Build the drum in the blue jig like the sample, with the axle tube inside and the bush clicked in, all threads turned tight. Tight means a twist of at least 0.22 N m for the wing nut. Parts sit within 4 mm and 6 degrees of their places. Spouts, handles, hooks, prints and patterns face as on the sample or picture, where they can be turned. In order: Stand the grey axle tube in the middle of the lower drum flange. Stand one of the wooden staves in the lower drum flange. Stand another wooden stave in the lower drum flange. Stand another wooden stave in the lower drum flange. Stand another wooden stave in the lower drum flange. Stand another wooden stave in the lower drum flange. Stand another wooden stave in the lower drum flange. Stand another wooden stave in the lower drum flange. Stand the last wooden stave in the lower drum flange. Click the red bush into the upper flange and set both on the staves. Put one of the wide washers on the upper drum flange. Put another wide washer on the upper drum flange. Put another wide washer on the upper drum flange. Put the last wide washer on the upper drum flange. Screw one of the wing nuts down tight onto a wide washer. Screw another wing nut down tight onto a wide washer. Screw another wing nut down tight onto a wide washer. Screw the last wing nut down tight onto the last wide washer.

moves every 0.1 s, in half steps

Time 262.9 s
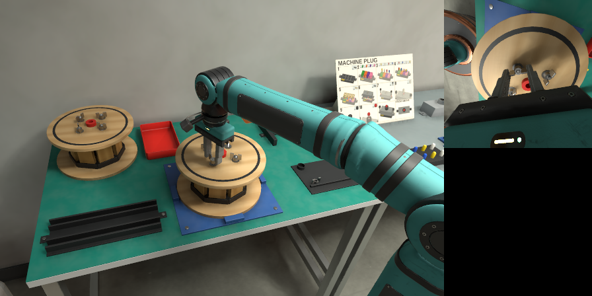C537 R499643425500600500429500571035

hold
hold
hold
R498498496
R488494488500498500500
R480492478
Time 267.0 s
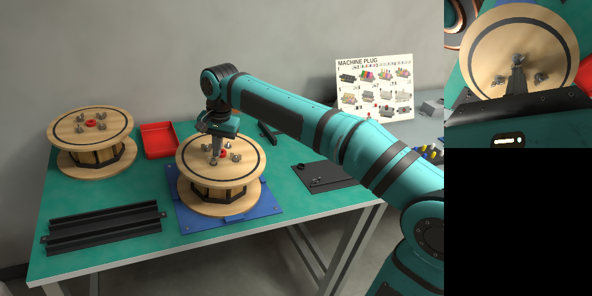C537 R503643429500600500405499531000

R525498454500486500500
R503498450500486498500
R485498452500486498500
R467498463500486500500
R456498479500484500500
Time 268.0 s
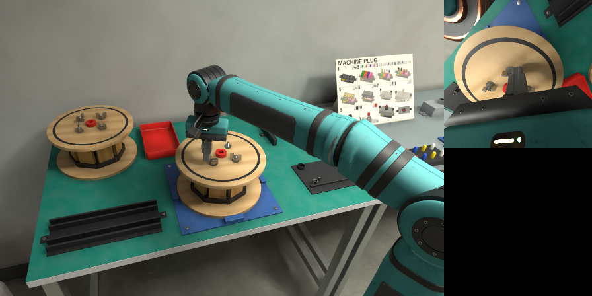C537 R495643424501600500401501512000

R521498544502486502500
R538498531500486500500
R548498515500486500500
R550496493500486500500
R546498477502486500500
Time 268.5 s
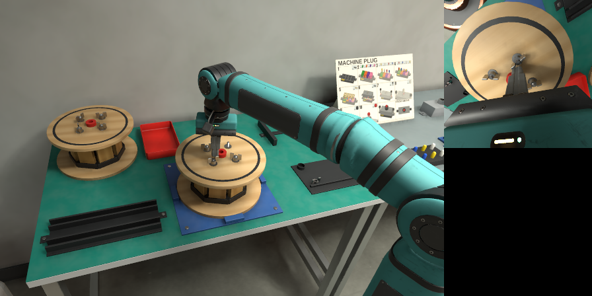C537 R502643429500600500400500502000

R533498461502486500500
R517498452500486500500
R495498452500486500500
R479496456500484500500
R462498469500484500500
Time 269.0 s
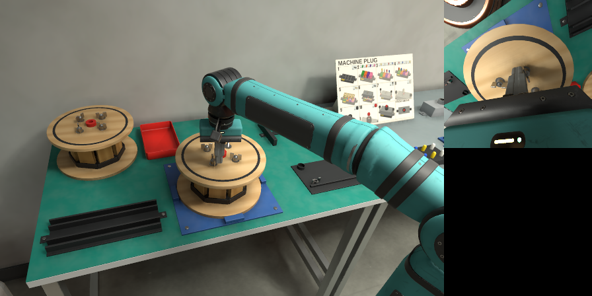C537 R503643422500600500400500493000

R454498485500486500500
R452498505498486500500
R458498521498486500500
R473498538500486500500
R491498546500486500500
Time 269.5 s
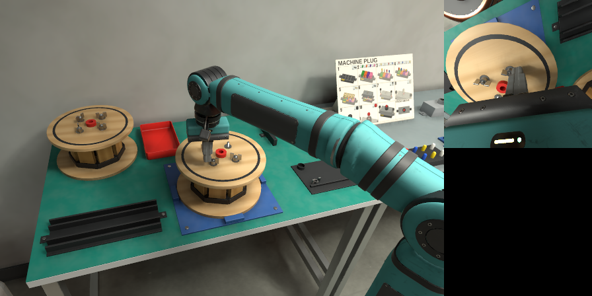C537 R495643423500600500402500482000

R511498546500486500500
R529498540500486500500
R542498525500486502500
R550498509502486502500
R550498489502486500500
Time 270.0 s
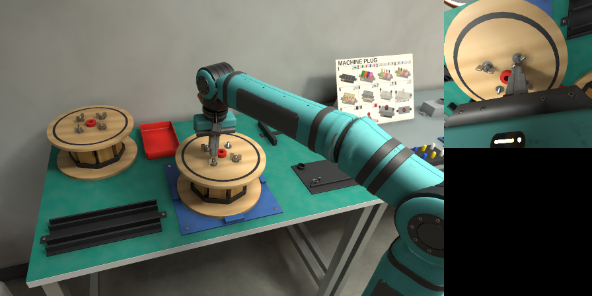C537 R500643430499600500404499472000

R542498471502486500500
R525496456500486498500
R509496452500486500500
R501496462
hold
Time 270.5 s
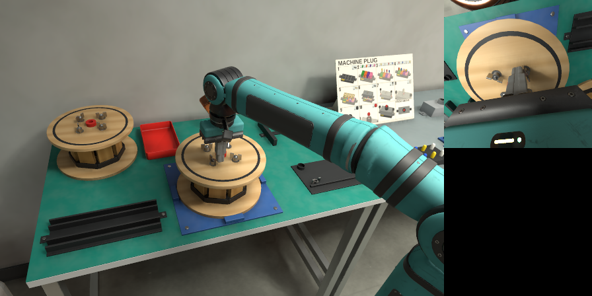C537 R504642423500600500407500463000

hold
hold
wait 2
R502490500
R502482502
R496480504
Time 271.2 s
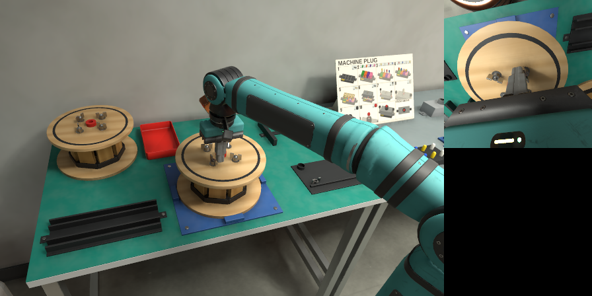C537 R504642422500600500407500463000

R488486506500500500518
R478492510
R472498514
R478502510
R488508506
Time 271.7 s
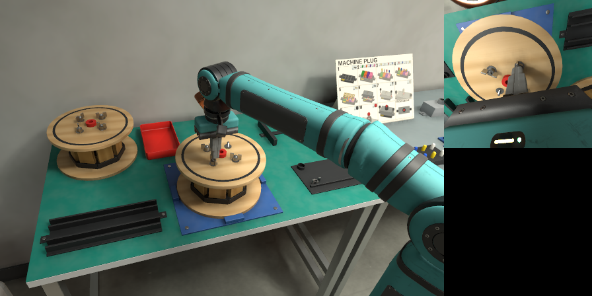C537 R501640424500600500407500463000

R496512500
R500512498
hold
R502504500
hold
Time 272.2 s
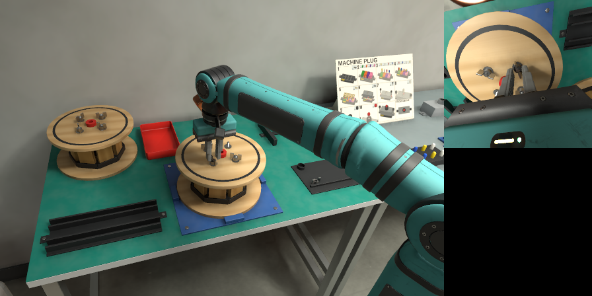C537 R499642425500600500407500463018

hold
R502498498
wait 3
R502498498500500500482
hold
hold
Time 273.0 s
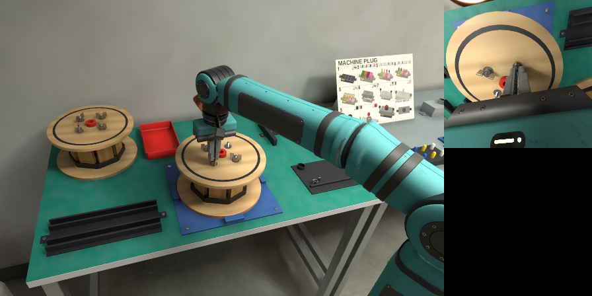C537 R500643425500600500407500463004

hold
hold
hold
R502498498500536500500
R502498498500574500500
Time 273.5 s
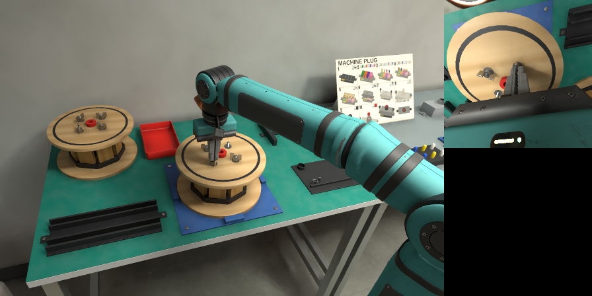C537 R500643425500600500406500466003

R502498498500606500500
R502498500500616498500
R502498500500618498500
R502498500500618498500
R502498498500618500500
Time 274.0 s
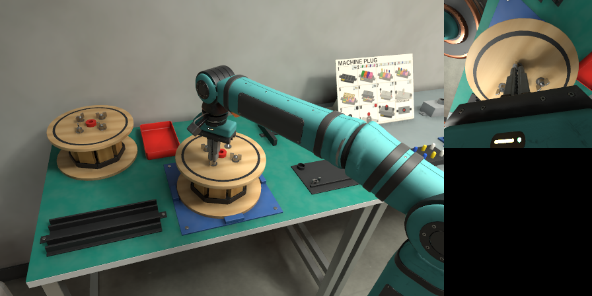C537 R499643425500600500413500549003

R502498498500618500500
R502498498500618500500
R502498498498612500500
R502498498498582500500
hold
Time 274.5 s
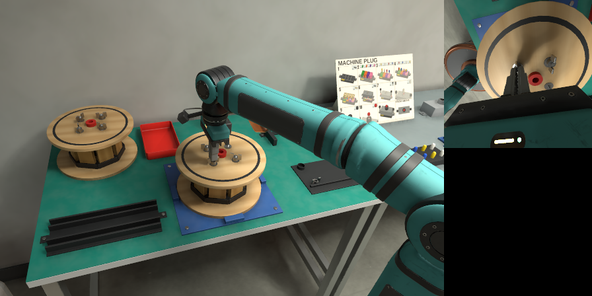C537 R499643425500600500469500595003

hold
R504498498500506500500
hold
hold
hold
R502498498500520500500
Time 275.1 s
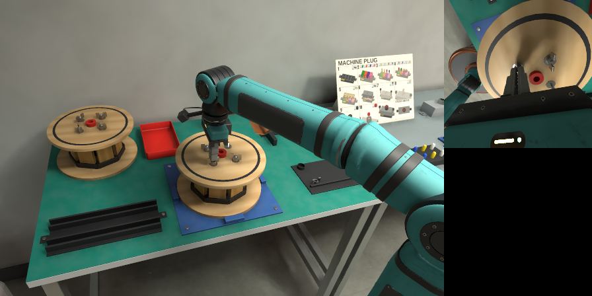C537 R499643425499600500473499596003

R502498498500538500500
R502498498500538500500
hold
hold
hold
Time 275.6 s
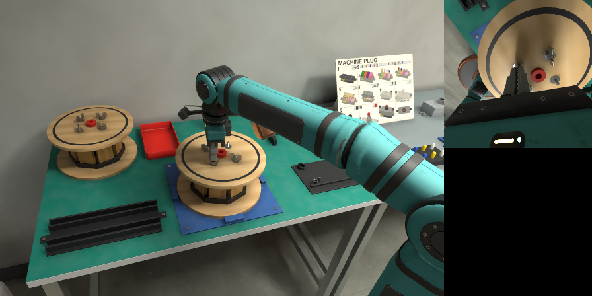C537 R499643425500600501489499599003

hold
R504498498498504500513
hold
hold
hold
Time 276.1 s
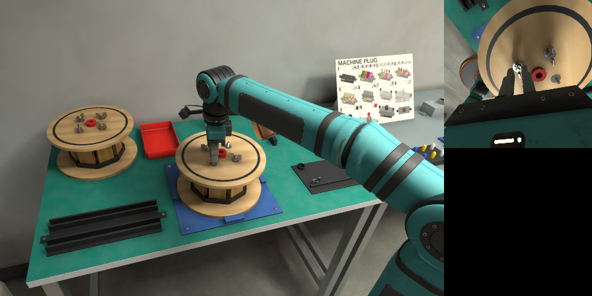C537 R500643425500600500491500600016

hold
hold
R504470500500498500500
R512446500500492500500
R534434505502480500500
R556444511502466500500
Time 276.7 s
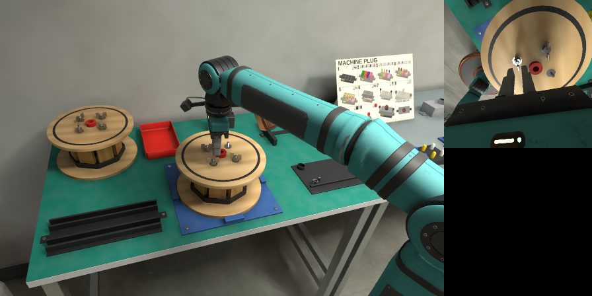C537 R502636425500600500485500599016

R574470515500456500500
R582492517500450500532
R584506515500450500500
R584512515502450500500
R584514515502450498500
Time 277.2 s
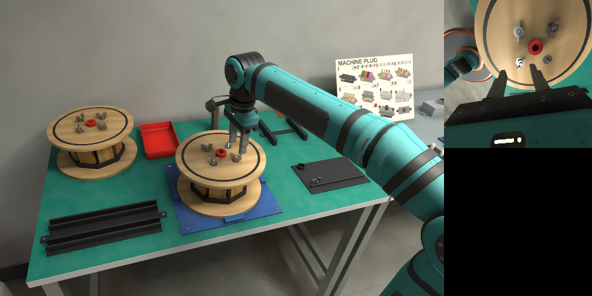C537 R518635429499600500452500588048

R584514517502450498500
R584516515500450498500
R584516517500450500500
R584516515500450500500
R584514515502448500500
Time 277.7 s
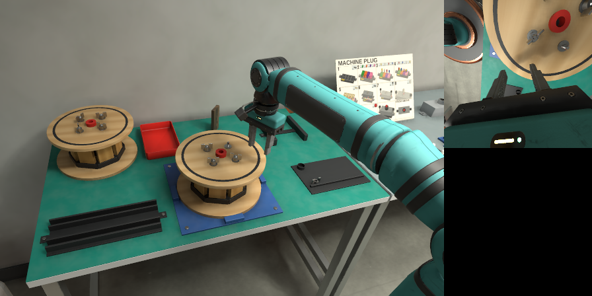C537 R533638432499600499427500568048

R584512515502448500500
R584514515502450498500
R584516517500450498500
R584516517500450498500
R584514517500450500500
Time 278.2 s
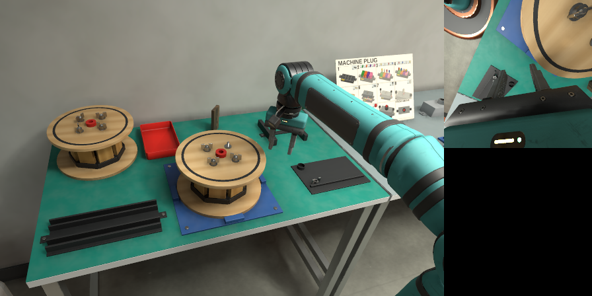C537 R552642436500600499406500535048

R584514515502450500500
R582514515502450500500
R582514515502450500500
R582518515500450498500
R584522515500448498500
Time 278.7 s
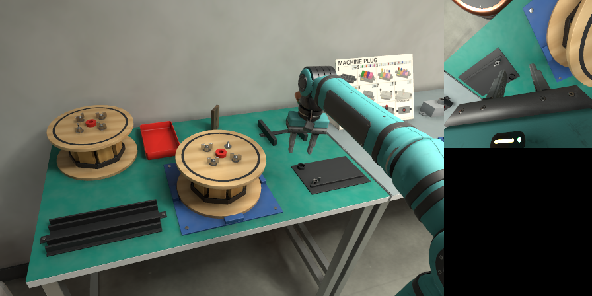C537 R569645440500600500400500500048

R584530515500448498500
R584540515502450500500
R582560515502452500500
R578580515502454500500
R562596511500462500500
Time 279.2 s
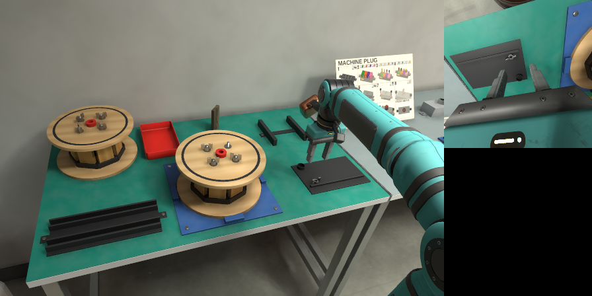C537 R584655443500600500405500468048

R544600509500472498500
R524586502
R512564500
R504536498500498500500
hold
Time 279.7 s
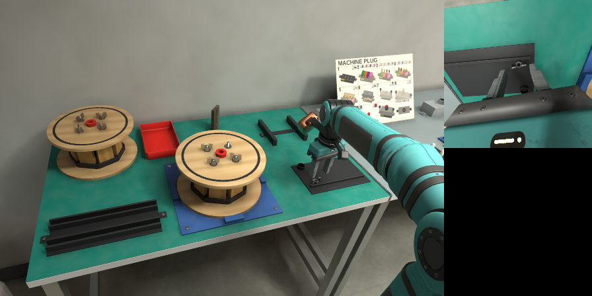C537 R589671444500600500410500457048

hold
hold
hold
hold
hold
R498498496
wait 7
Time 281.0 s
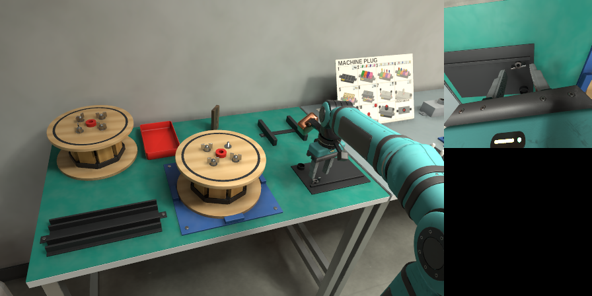C537 R589672444500600500410500457048

R500514498502500500495
R500528498
R500538496
R500534496
R500524496
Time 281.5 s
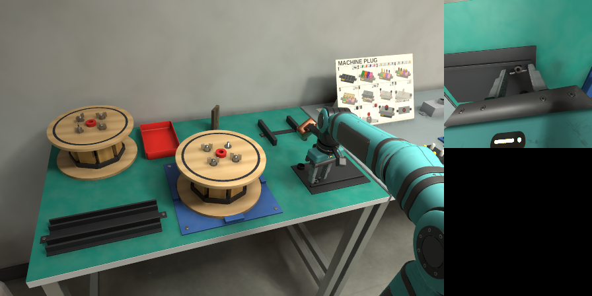C537 R589678444500600500410500457043

hold
hold
hold
hold
R500498498500500500460
R500498498500500500460
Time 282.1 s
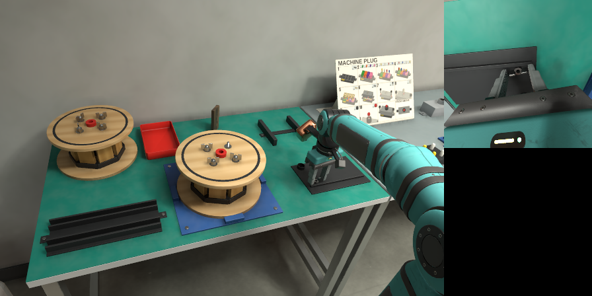C537 R589679444500600500410500457042

R500498498500500500460
R500496498500500500490
R500496498500500500490
R500498498500500500490
R500498498
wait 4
R500468498
R498438498
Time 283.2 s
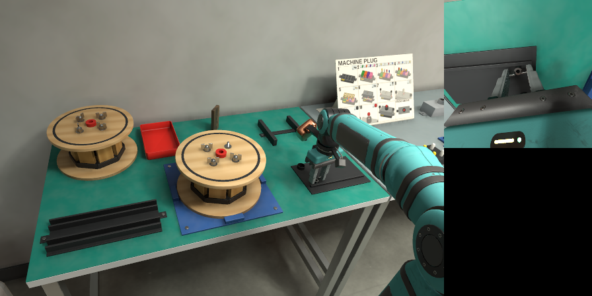C537 R589677444500600500410500457035

R490398498
R478376498
R454368499
R428376501
R400398502
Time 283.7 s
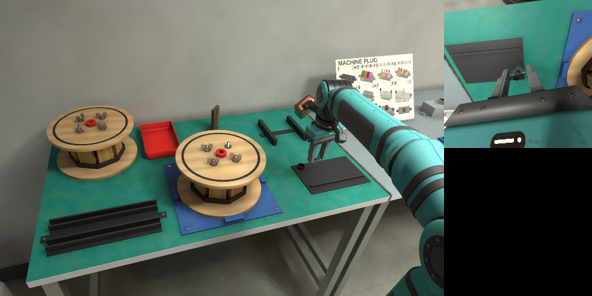C537 R583655444500600500410500457035

R380420502500498500500
R366442502
R358456502
R354464502500498502500
R354466502
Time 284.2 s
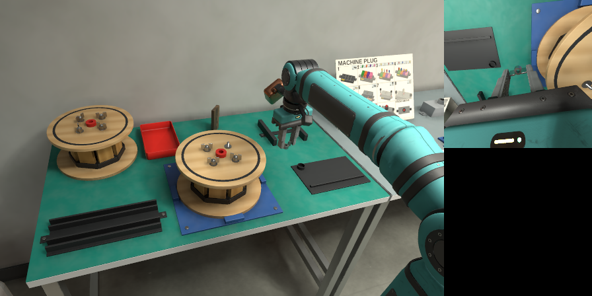C537 R554642445501600501410501456035

R352466504
R352466504
R352468504
R356470502
R366478502500498502500
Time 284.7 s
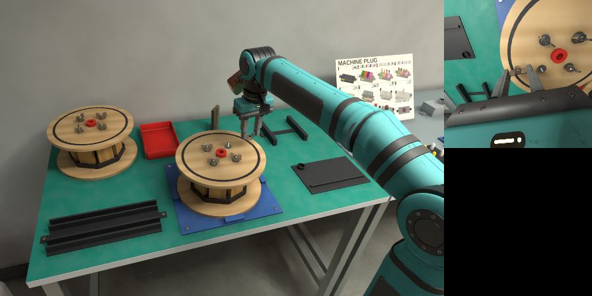C537 R525636446501600500411501455035

R382490502
R416510501
R452526499
R482524500
hold
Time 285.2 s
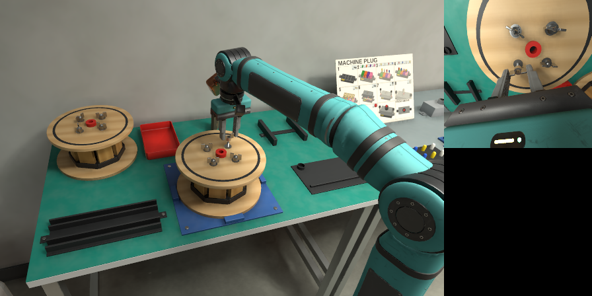C537 R511638447500600500411500455035

hold
R500500498
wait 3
R502498498
hold
hold
R502498500
hold
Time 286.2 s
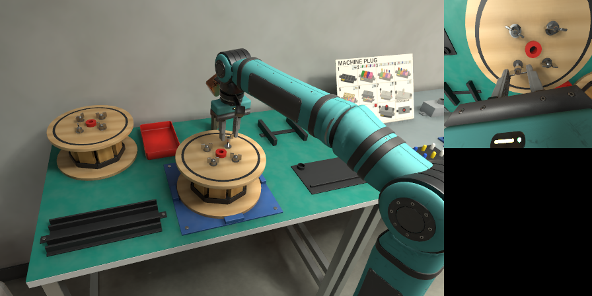C537 R511639447500600500411500455035

hold
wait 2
R502498498
R502500498
R502504498
R502508498
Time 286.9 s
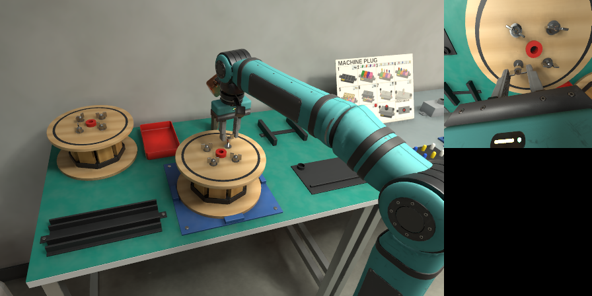C537 R511639447500600500411500455035

R502510498
R502512498
R500512500
R500514500
R500494500
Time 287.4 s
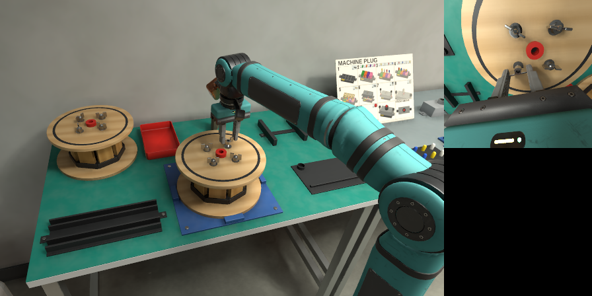C537 R511642447500600500411500455035

R502486498
hold
R502492498
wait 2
R502492498
R502488498
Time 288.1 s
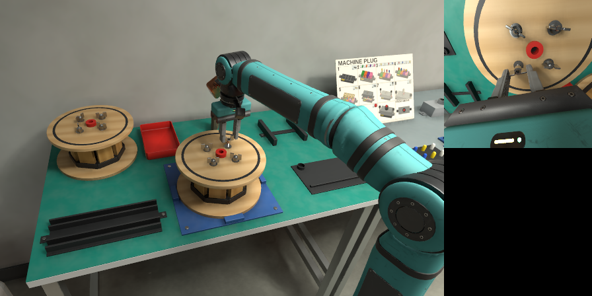C537 R511641447500600500411500455035

R502486498
hold
hold
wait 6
R500500498
R498502496
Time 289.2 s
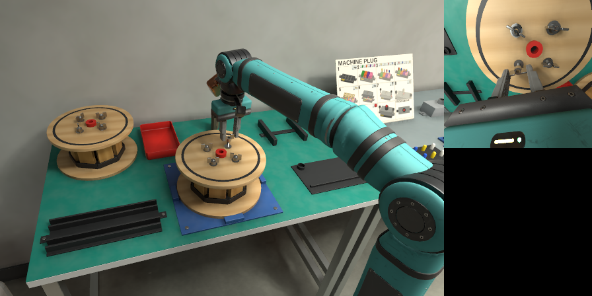C537 R511639447500600500411500455035

R498504496
R500508498
R502510498
R502512498
R500512498
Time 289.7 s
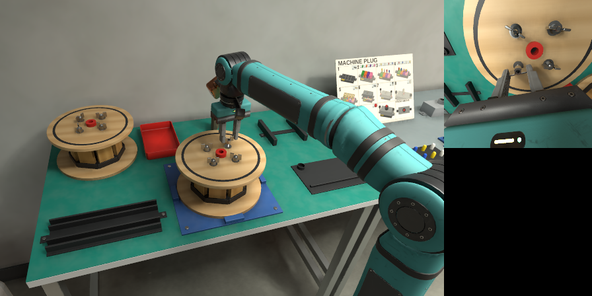C537 R511641447500600500411500455035

R500512498
R500512498
R502512498
R502508498
R500498498
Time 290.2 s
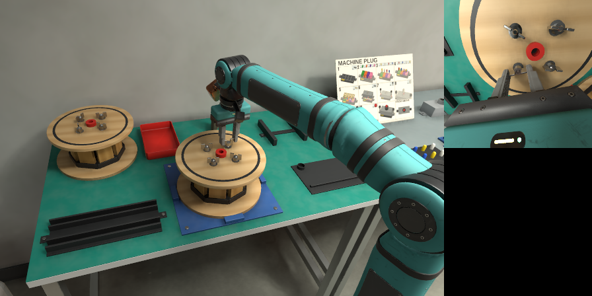C537 R511643447500600501411500455035

hold
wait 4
R500498498500546500500
R500498498500592500500
R500498498500632500500
R500498498500644500500
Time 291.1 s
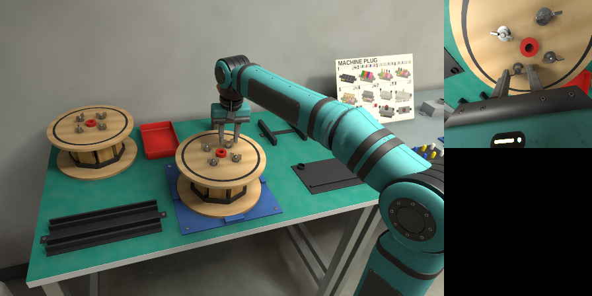C537 R511643447500600500400500492035

R500498498500648500500
R500498498500640500500
R502498498500602500500
hold
hold
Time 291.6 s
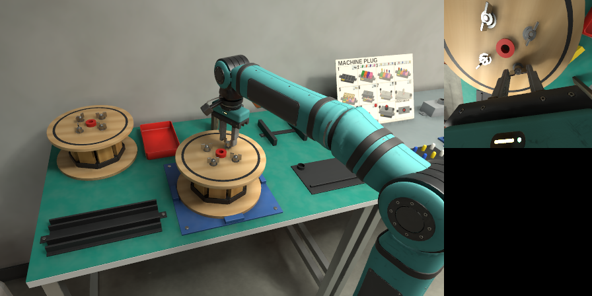C537 R511643447500600500427500569035

hold
hold
hold
R502498498500500500510
hold
hold
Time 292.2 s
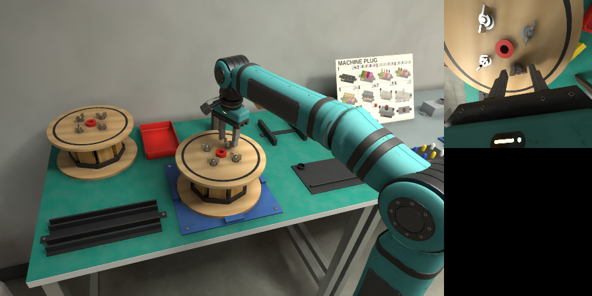C537 R511643447500600500429500570045

hold
R494496492
R484494482
R478492476
R480494476
R486496484
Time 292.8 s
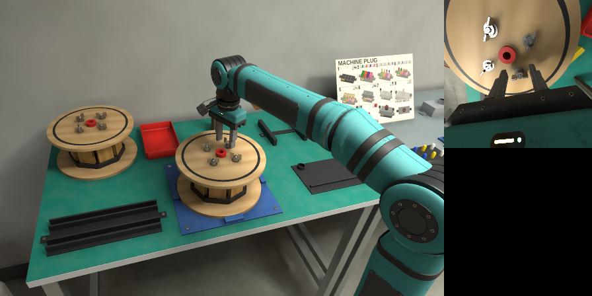C537 R509643445500600500429500570045

hold
hold
hold
R502498498500500502460
R502498498500500502460
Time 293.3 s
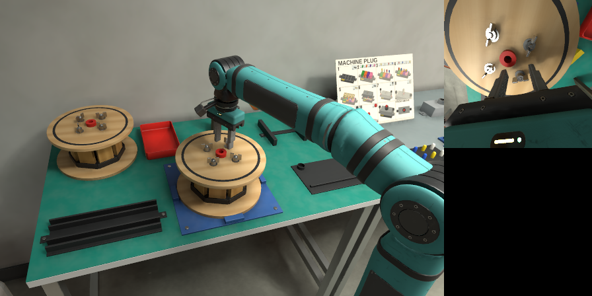C537 R507643443500600500429500570044

R502498498500500500460
R500498498500500500478
hold
hold
R502496498
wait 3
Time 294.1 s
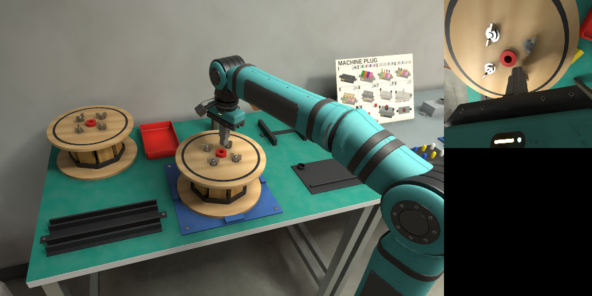C537 R507642443500600500429500570000

R494498514500496500500
R488498528500492500500
R493500542500488500500
R507498544500486500500
R527498538500486500500
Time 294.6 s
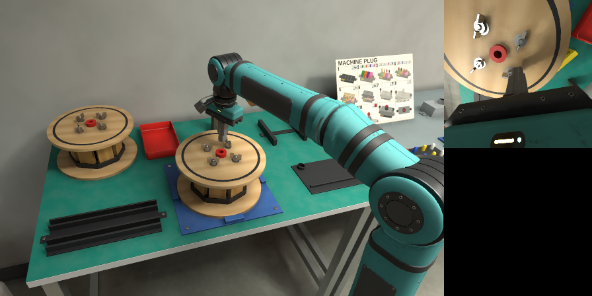C537 R507643449500600500424500566000

R540496527500486500500
R548498511502486500500
R548496491502486500500
R540496471502486500500
R531498458500486500500
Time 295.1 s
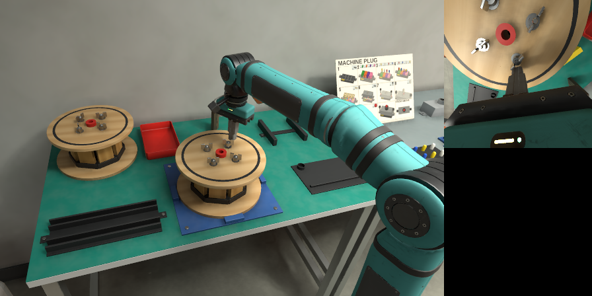C537 R515643450500600500418500558000

R511498450500484500500
R493498450500484500500
R473498458500486498500
R458498469500486500500
R452498489500486500500
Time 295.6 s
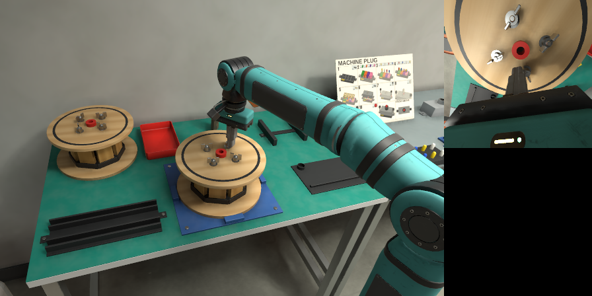C537 R512643442500600501413500549000

R454498511500486500500
R464498527498486500500
R473498542500486500500
R495498546500486500500
R515498546500486502500
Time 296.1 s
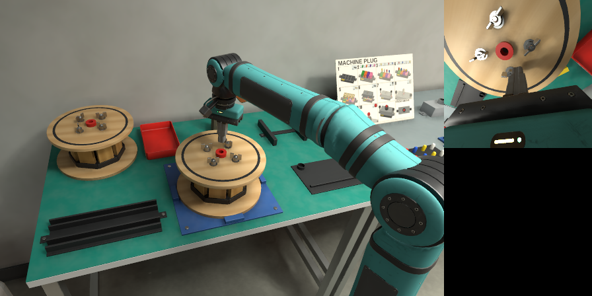C537 R506643448501600500408501540000

R533498535500486502500
R546498523500486502500
R550496501502486500500
R546496483502486500500
R539496467502486498500
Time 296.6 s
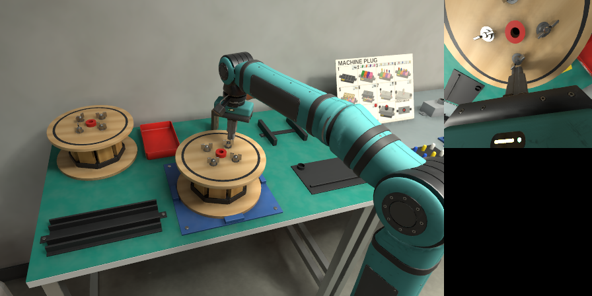C537 R514643451500600500405500531000

R523498454500486500500
R503498450500486500500
R485498452500486500500
R467498463500486500500
R454498477500486500500
